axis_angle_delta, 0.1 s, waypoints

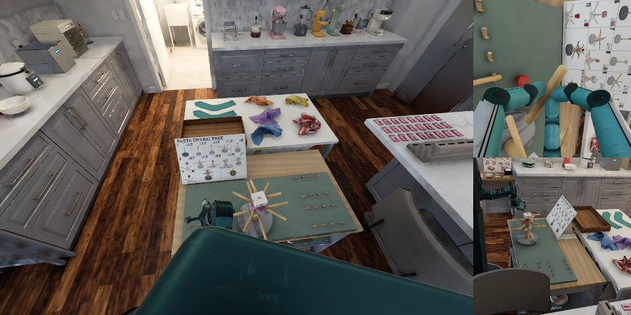R 254 -375 215, 35 -61 -71, -23 -79 57, 6, tips 0 -18 152, 7 4 148, -7 4 148. Base. Head -75 50. Camera 50 -75 975, 16 -62 -77, -97 -25 0

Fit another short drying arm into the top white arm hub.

position: -5.1 -0.9 2.9; rotation: -0.71 0.33 0.63 19.5; gripper: 0.0; thumb: 0.0 1.5 -0.7; index: -1.0 -0.5 -0.7; middle: 1.0 -0.6 -0.7
base: 0.0 0.0 0.0
head: 0.3 0.0
